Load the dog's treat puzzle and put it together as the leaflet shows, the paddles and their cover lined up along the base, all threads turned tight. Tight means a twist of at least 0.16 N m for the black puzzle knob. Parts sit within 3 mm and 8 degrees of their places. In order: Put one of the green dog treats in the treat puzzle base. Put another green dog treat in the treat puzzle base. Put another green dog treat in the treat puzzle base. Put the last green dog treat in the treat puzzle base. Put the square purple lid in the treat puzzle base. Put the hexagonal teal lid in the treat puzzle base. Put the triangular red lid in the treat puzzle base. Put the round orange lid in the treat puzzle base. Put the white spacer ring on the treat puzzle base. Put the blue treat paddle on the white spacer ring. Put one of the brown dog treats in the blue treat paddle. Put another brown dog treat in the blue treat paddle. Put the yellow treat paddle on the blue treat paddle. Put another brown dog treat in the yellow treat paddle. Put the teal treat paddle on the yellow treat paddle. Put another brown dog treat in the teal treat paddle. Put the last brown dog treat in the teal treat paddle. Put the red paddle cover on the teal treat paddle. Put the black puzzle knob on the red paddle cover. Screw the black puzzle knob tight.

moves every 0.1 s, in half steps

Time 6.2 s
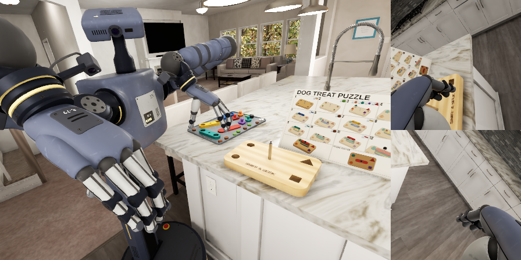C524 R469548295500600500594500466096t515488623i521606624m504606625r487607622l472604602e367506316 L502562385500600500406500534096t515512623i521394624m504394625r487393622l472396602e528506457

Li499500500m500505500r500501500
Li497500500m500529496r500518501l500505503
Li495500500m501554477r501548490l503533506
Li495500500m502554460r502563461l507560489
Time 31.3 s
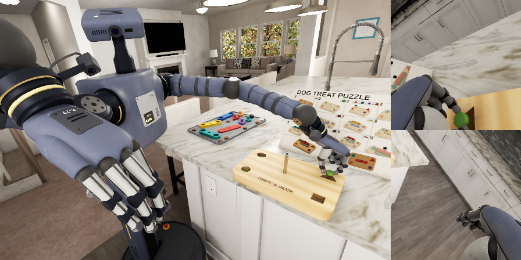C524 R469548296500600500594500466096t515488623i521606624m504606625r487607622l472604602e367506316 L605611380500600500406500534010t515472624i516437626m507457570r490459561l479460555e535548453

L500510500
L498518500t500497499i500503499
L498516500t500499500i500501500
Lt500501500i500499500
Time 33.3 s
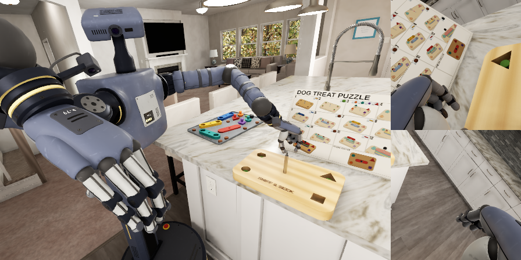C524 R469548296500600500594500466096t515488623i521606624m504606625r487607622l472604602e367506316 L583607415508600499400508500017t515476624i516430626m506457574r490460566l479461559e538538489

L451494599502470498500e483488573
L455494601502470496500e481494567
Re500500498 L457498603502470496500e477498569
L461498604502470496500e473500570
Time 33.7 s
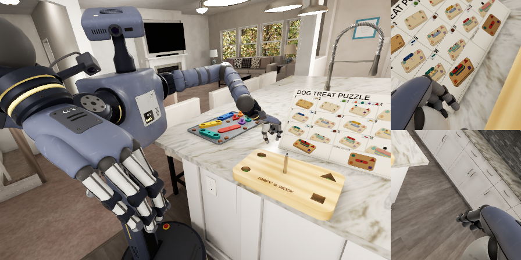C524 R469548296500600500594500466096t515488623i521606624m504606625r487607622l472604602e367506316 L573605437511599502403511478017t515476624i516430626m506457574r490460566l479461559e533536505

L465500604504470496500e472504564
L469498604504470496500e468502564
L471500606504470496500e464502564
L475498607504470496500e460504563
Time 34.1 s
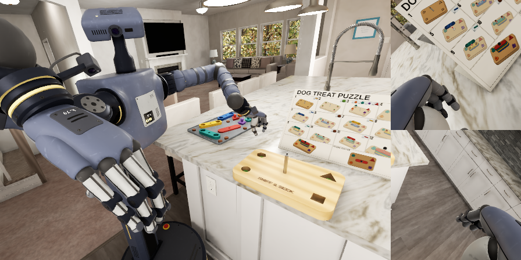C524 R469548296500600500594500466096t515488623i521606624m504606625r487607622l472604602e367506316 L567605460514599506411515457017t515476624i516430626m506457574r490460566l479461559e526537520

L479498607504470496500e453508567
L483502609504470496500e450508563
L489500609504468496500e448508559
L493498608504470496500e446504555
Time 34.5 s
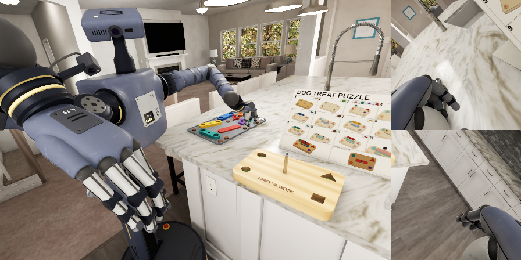C524 R469548296500600500594500466096t515488623i521606624m504606625r487607622l472604602e367507316 L564605484515598512424519438017t515476624i516430626m506457574r490460566l479461559e515538534

L495502608504470496500
L499502606504470494500
L503502606506470496500
L507500607506470496500
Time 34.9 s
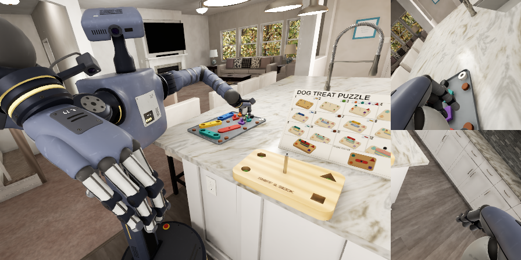C524 R468548296500600500594500466096t515488623i521606624m504606625r487607622l472604602e367506316 L564605507514597519440524424017t515476624i516430626m506457574r490460566l479461559e503540545

L511500607504470496500
L513502607504472496500
L517502607506472498500
L521502606506472498500
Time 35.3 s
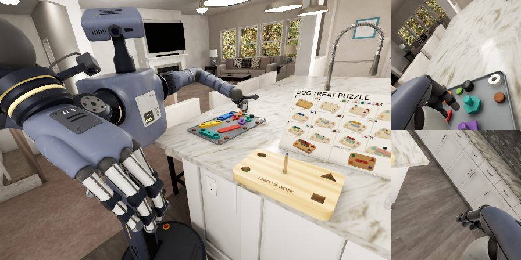C524 R468548296500600500594500466096t515488623i521606624m504606625r487607622l472604602e367506316 L567605531512596525458527413017t515476624i516430626m506457574r490460566l479461559e495542550

L525504604506472496500
L527504604506472496500
L529504602506472498500
L531506598506474498500
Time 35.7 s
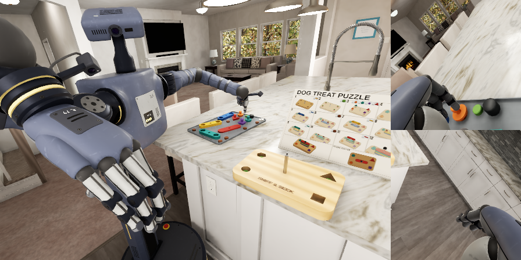C524 R469548296500600500594500466096t515488623i521606624m504606625r487607622l472604602e367506316 L573606554507595530478531408017t515476624i516430626m506457574r490460566l479461559e495542550

L532508588506476498500e529496486
L531506576504480498500e531494482
Re500496502 L524506556504486498500e527496484
L516508537504490500500
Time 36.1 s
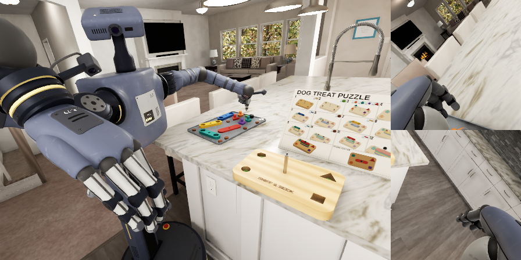C524 R469548296500600500594500466096t515488623i521606624m504606625r487607622l472604602e367506316 L579608569503594534490534406017t515476624i516430626m506457574r490460566l479461559e501541546

L509504517
hold
L500500498500500498500
hold
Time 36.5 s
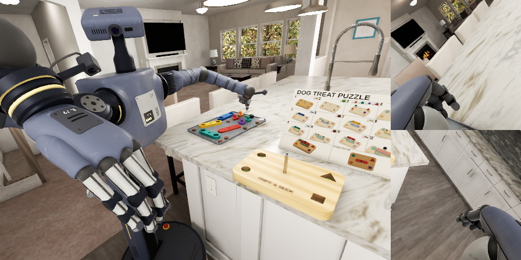C524 R469548296500600500594500466096t515488623i521606624m504606625r487607622l472604602e367506316 L579608571503594534492534406017t515476624i516430626m506457574r490460566l479461559e502542545

hold
L500514500
L498528498
L498536498
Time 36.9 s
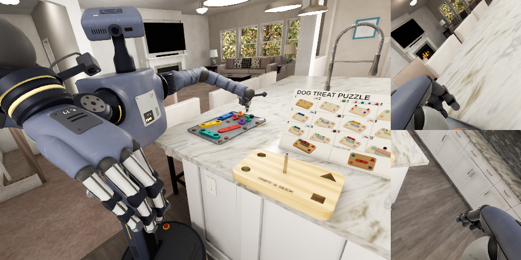C524 R469548296500600500594500466096t515488623i521606624m504606625r487607622l472604602e367506316 L579612570503594534492534406017t515476624i516430626m506457574r490460566l479461559e503542545

L500536500
L500530500
L498520498
L499510492
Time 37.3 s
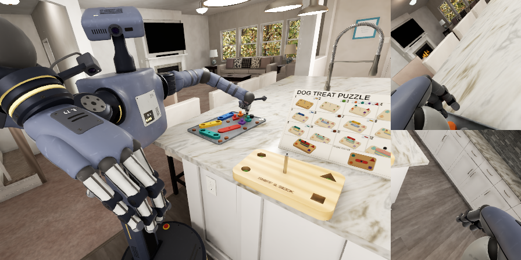C524 R469548296500600500594500466096t515488623i521606624m504606625r487607622l472604602e367506316 L579618570503594534492535407016t515475624i516430626m506457574r490460566l479461559e505544543

L499502484
L497502480i499500500
L497500480t499502500
L499492488498498502500t499503500
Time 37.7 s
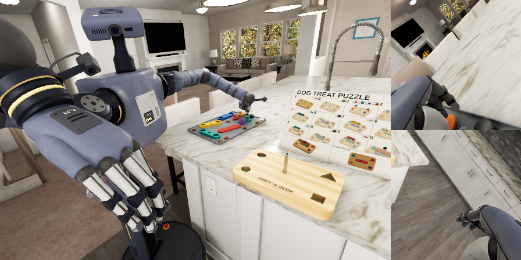C524 R469548296500600500594500466096t515488623i521606624m504606625r487607622l472604602e367506316 L579618566503594534492534406016t515475624i515430626m506457574r490460566l479461559e505544543

L500484494494496502500
L500482496486492501500t500501500
L500486494480486499500
L499486492476480498500t500499500
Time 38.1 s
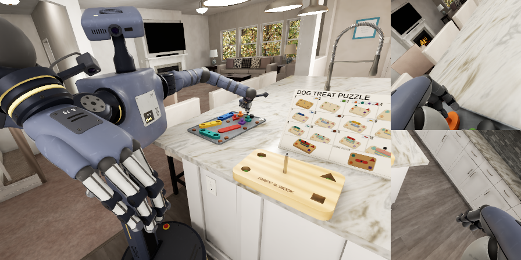C524 R468548296500600500594500466096t515488623i521606624m504606625r487607622l472604602e367506316 L579615564501597523500523403018t515477624i515430626m506457574r490460566l479461559e505543543

L501486490472478500500
L501486492472480500500
L499488492476482498500
L498492496482486497500
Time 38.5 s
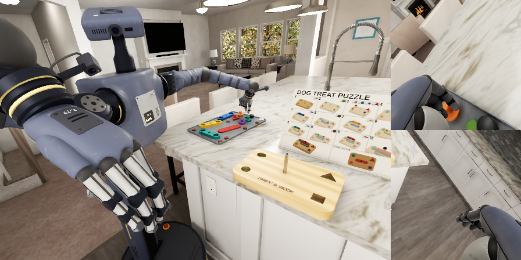C524 R469548296500600500594500466096t515488623i521606624m504606625r487607622l472604602e367506316 L578612562499600504514504401017t515476624i515430626m506457574r490460566l479461559e505542543

L498494498488492497500
L500496498494496500500
hold
hold
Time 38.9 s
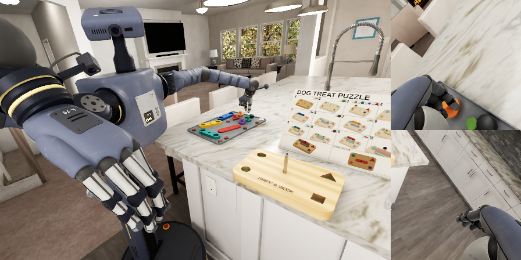C524 R469548296500600500594500466096t515488623i521606624m504606625r487607622l472604602e367506316 L579611561500600500517500401017t515476624i515430626m506457574r490460566l479461559e505542543

hold
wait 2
L498500502
hold
hold
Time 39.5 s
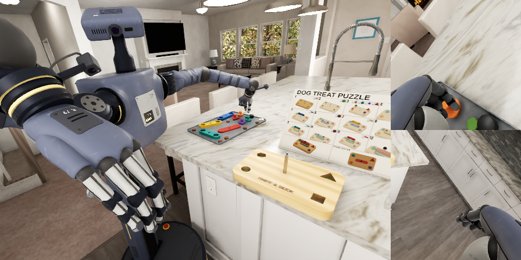C524 R469548296500600500594500466096t515488623i521606624m504606625r487607622l472604602e367506316 L578612561500600500517500401017t515476624i515430626m506457574r490460566l479461559e505542544

hold
Re500500502 L498514500e504496498
L498528500
L500536500
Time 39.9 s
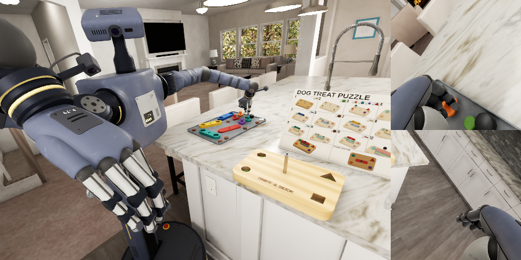C524 R469548296500600500594500466096t515488623i521606624m504606625r487607622l472604602e367506316 L578615561500600500517500401017t515476624i515430626m506457574r490460566l479461559e506542543

L500540500
L500534500
L500524500t500496500i500506499
L500512500i500507500
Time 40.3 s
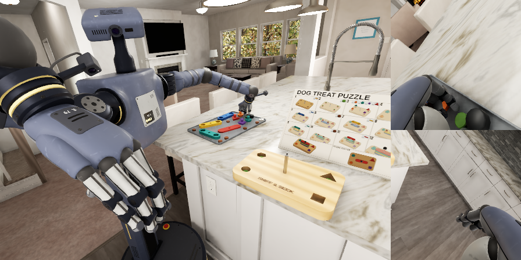C524 R469548296500600500594500466096t515488623i521606624m504606625r487607622l472604602e367506316 L578622562500600500517500401014t515474624i515432625m506457574r490460566l479461559e507543542

L500504500t500496500
Lt500496500i500505500
Lt501500500i500502499
L500502500t501497499i501505498m500500499r500500499l500500499
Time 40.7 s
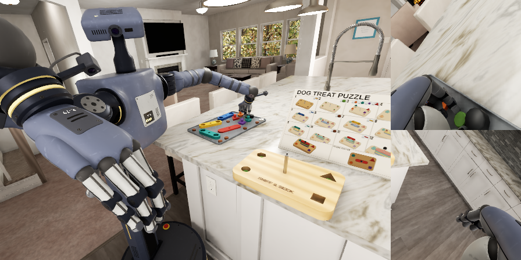C524 R469548296500600500594500466096t515488623i521606624m504606625r487607622l472604602e367506316 L578622562500600500517500401011t515473625i515436626m506457574r490460566l479461559e508544541

Lm500500497r500500498l500500498
Lt500496499r500500497
Li500503500m500500497l500500498
L500492500m500500498r500499498
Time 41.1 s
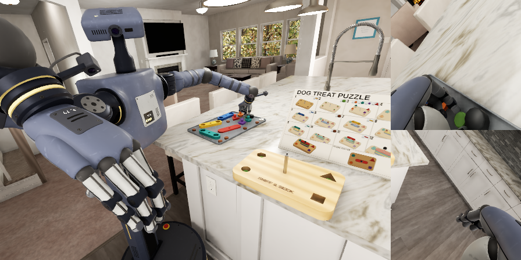C524 R469548296500600500594500466096t515488623i521606624m504606625r487607622l472604602e367506316 L578622561500600500517500401011t515473624i516437625m506457571r490460563l478461557e508544541

L500480500m500500498
L500464494500502500500
L499450486500504500500
L500438466500512500500
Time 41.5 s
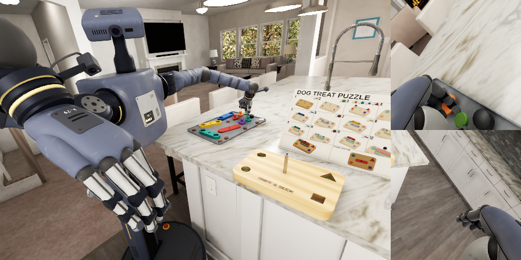C524 R469548296500600500594500466096t515488623i521606624m504606625r487607622l472604602e367506316 L578614559500600500514500401011t515473624i515437626m506457570r490459562l478461557e505542543

L502434438500522500500
L502440416500528500500
L502448404500532500500
L503456398500534500500e502486496
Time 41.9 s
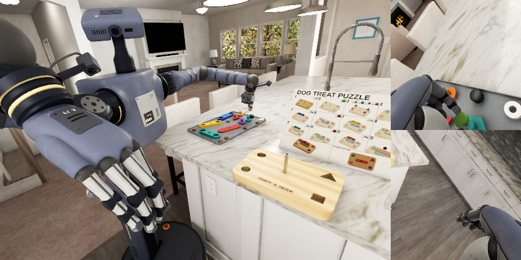C524 R468548296500600500594500466096t515488623i521606624m504606625r487607622l472604602e367506316 L578601541500600501492501400011t515473624i515437626m506457570r490459562l478461557e502540545

Re500506496 L503460394500536502500e511484493
L503466394498536502500e515488489
L503470394498536502500e519488485
L503472390500538500500
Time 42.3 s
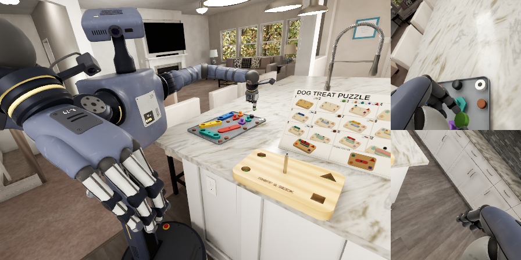C524 R468548296500600500594500466096t515488623i521606624m504606625r487607622l472604602e367507316 L579594517500600500465500406011t515473624i515437626m506457570r490459562l478461557e506537543

L503476390500538500500
L503478390498538500500
L503480390498538500500
L501482390500538500500e539480461
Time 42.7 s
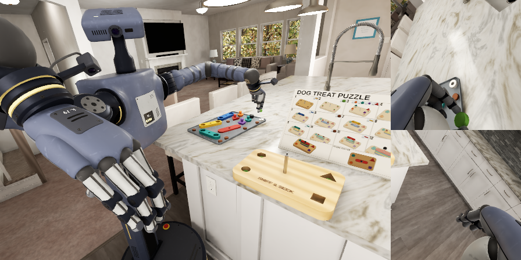C524 R469548296500600500594500466096t515488623i521606624m504606625r487607622l472604602e367507316 L579589493500600500440500420011t515473624i515437626m506457570r490459562l478461557e512534537

L501482390500538500500
L503484390498538502500
L503488390498538502500
L504488388500538500500e538484448
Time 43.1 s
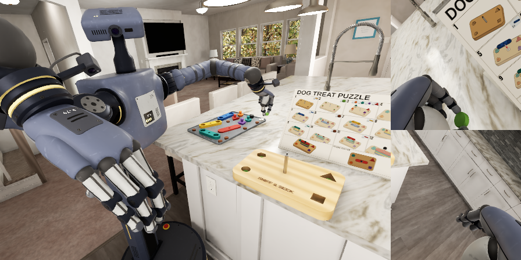C524 R469548296500600500594500466096t515488623i521606624m504606625r487607622l472604602e367506316 L580586469500600500420500440011t515473624i515437626m506457570r490459562l478461557e521531527

L503490390500538500500e536480444
L504492388498538500500
L502494388498538500500
L501496390500538500500
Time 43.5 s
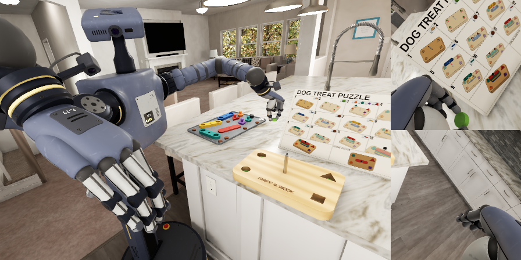C524 R469548296500600500594500466096t515488623i521606624m504606625r487607622l472604602e367507316 L580584444500600501406500466011t515473624i515437626m506457570r490459562l478461557e529528514

L503496390500540500500e528494434
L504500388498540500500e525492433
L504502388498538500500e523498431
L501504390498538498500e521504429
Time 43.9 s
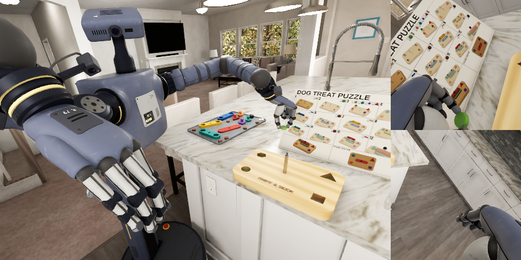C524 R469548296500600500594500466096t515488623i521606624m504606625r487607622l472604602e367507316 L581584420499600501400499495011t515473624i515437626m506457570r490459562l478461557e534527498

L501506390498538498500e517506431
L503508390498538500500e513506429
L505512390498538500500
L503518390498538500500
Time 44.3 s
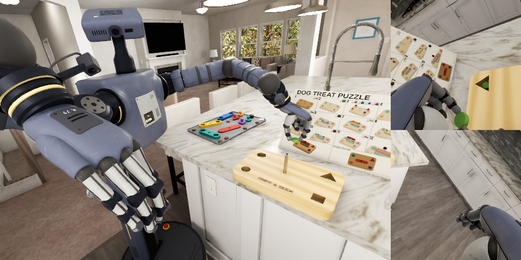C524 R469548296500600500594500466096t515488623i521606624m504606625r487607622l472604602e367507316 L581587396499600501403499524011t515473624i515437626m506457570r490459562l478461557e537529482

L503522392498538500500
L503528394498538498500
L503534394498536498500e494526417
L503544400498534498500
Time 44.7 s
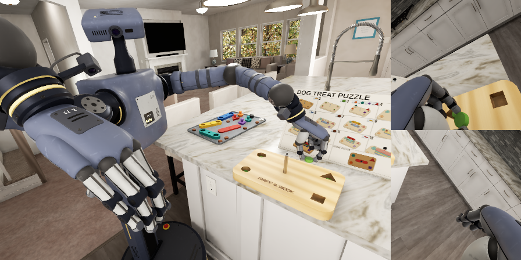C524 R469548296500600500594500466096t515488623i521606624m504606625r487607622l472604602e367507316 L581593372500600500413499550011t515473624i515437626m506457570r490459562l478461556e537535464

L504556408500532498500
L505564426500526500500
L503566450498516500500
L502558474498508498500
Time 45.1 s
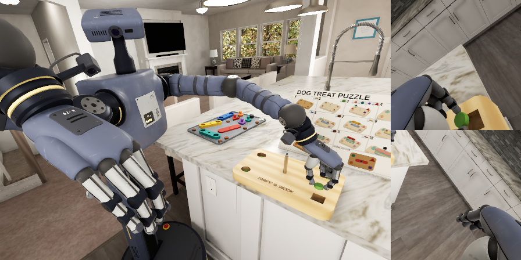C524 R469548295500600500594500466096t515488623i521606624m504606625r487607622l472604602e367507316 L581607357499600501423499564011t515473624i515437626m506457570r490459562l478461556e533545448

L503542492498504498500
L502524500
hold
L500502500
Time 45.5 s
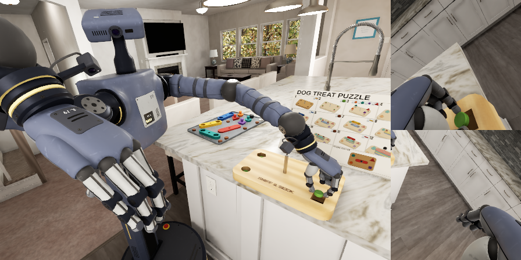C524 R469548296500600500594500466096t515488623i521606624m504606625r487607622l472604602e367507316 L582611357500600500423500564011t515473624i515437626m506457570r490459562l478461556e532549446

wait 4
L502500500
hold
hold
hold
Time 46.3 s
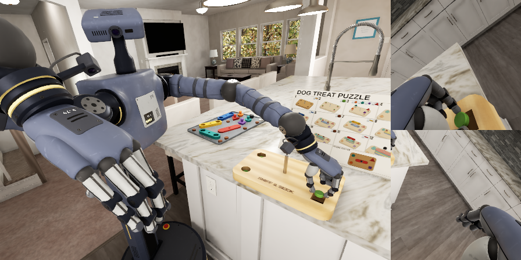C524 R469548296500600500594500466096t515488623i521606624m504606625r487607622l472604602e367507316 L582611357500600500423500564011t515473624i515437626m506457570r490459562l478461556e532549446

L500510502
L500518502l500500499
L500516500t500499500i500501500l500500499
L502506500t500501500i500499500l500500501
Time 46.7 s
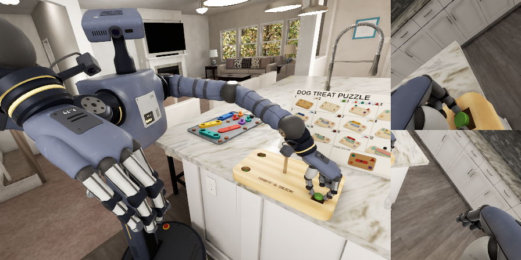C524 R469548296500600500594500466096t515488623i521606624m504606625r487607622l472604602e367507316 L582614357500600500423500564011t515473624i515437626m506457570r490459562l478461556e532551446

Lt500502500i500498500l500500501
L500500500t500504500i500496500
Lt500504500i500495500
Lt500503500i500494500m500500501r500500501
